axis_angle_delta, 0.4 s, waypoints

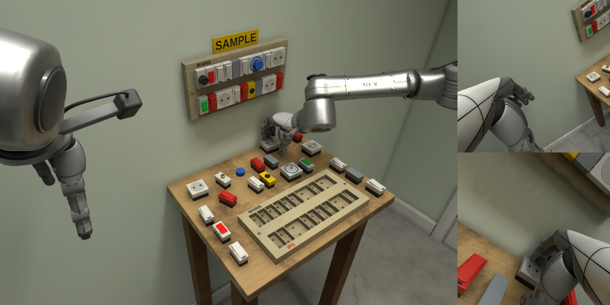R 734 -198 36, 24 -1 -97, 97 -7 24, 59, tips 12 13 134, 25 88 135, 6 88 135, -11 89 131. L 502 364 315, 0 0 -100, -100 0 0, 104, tips 9 10 133, 25 -112 135, 6 -113 135, -11 -113 131. Base. Camera 140 355 605, 67 -43 -60, -56 -83 -2

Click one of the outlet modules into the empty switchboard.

right position: -2.2 0.3 -0.5; rotation: 0.02 -0.29 0.96 0.5; gripper: 5.8; thumb: 0.0 0.0 0.0; index: 0.0 -0.1 0.0; middle: 0.0 0.0 0.0; ring: 0.0 0.0 0.0
left position: 0.0 0.1 0.0; rotation: 0.42 -0.91 -0.02 0.1
base: 0.0 0.1 0.0
